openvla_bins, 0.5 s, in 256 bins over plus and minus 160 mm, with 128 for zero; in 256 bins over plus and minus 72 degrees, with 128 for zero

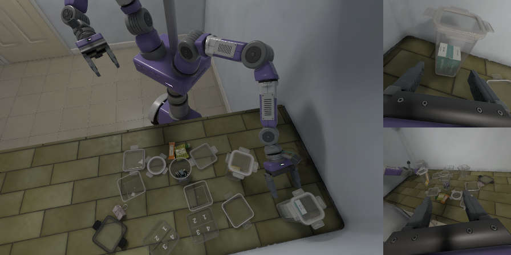R -313 -221 650, 55 83 -6, -82 52 -26, 65. L 366 241 684, 31 95 2, -94 31 -15, 94. Camera 802, -2 -47 -88

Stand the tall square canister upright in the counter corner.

128 128 128 128 128 128 177 126 92 135 128 128 128 254
